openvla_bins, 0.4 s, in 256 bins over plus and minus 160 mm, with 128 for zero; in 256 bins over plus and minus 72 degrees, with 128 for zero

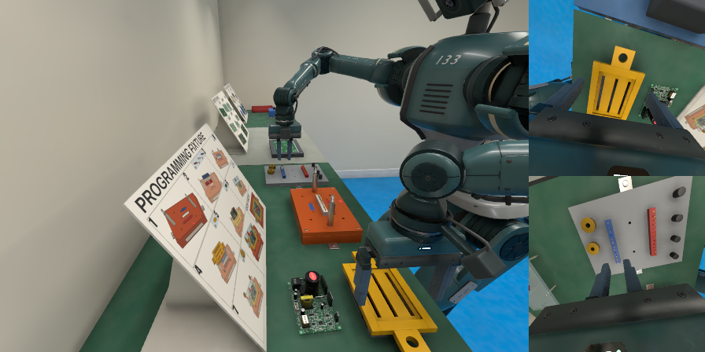R 73 -71 915, 2 92 40, 100 -4 2, 24. L 208 181 389, 2 92 40, -100 4 -5, 110. Base. Camera 400, -2 -91 -41

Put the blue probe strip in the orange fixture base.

127 146 153 128 128 128 55 128 128 128 128 128 128 255 128 128 128
